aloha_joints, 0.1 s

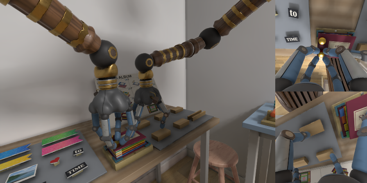R joints -9 58 -101 86 57 -81 61, 410 255 856, 3 -3 -100, 76 65 0, 105, tips 0 -63 179, 153 0 150, 0 62 179, -146 0 158. L joints 98 84 -143 133 44 -59 -154, 278 435 886, -1 -1 -100, 91 -42 0, 25, tips 0 23 178, 22 3 178, 1 -22 178, -22 -1 177. Torso joints 509. Base. Camera -126 467 1125, 94 -29 -19, -31 -95 -8
[1.716, 1.465, -2.500, 2.324, 0.771, -1.033, -2.680, 0.13, 0.000, 0.023, 0.178, 0.022, 0.003, 0.178, 0.001, -0.022, 0.178, -0.022, -0.001, 0.177, -0.165, 1.010, -1.755, 1.495, 0.989, -1.406, 1.072, 0.54, 0.000, -0.063, 0.179, 0.153, 0.000, 0.150, 0.000, 0.062, 0.179, -0.146, 0.000, 0.158, 0.509, 0.000, 0.000, 0.000]

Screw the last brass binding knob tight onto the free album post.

[1.846, 1.355, -2.440, 2.318, 0.759, -1.156, -2.381, 0.12, 0.000, 0.020, 0.178, 0.022, 0.000, 0.179, 0.000, -0.022, 0.179, -0.022, 0.000, 0.178, -0.172, 1.012, -1.756, 1.490, 0.989, -1.413, 1.077, 0.54, 0.000, -0.063, 0.179, 0.156, 0.001, 0.147, 0.000, 0.062, 0.179, -0.145, 0.000, 0.158, 0.508, 0.000, 0.000, 0.000]
